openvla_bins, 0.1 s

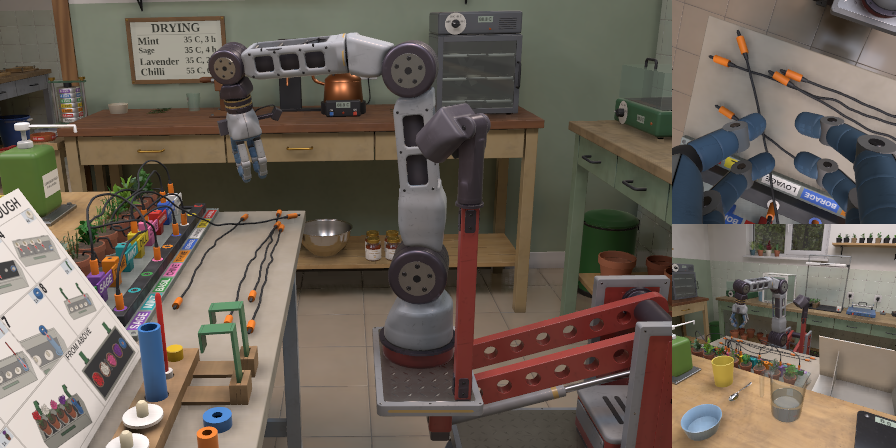R -190 -117 1539, 13 88 46, 35 40 -85, 22, tips 18 -21 145, 18 17 145, -18 16 144, -18 -16 145. Base. Camera 1295, -2 -95 -30

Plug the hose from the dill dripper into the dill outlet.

137 131 145 135 128 105 29 128 134 126 128 118 125 128 118 125 128 138 125 128 128 128
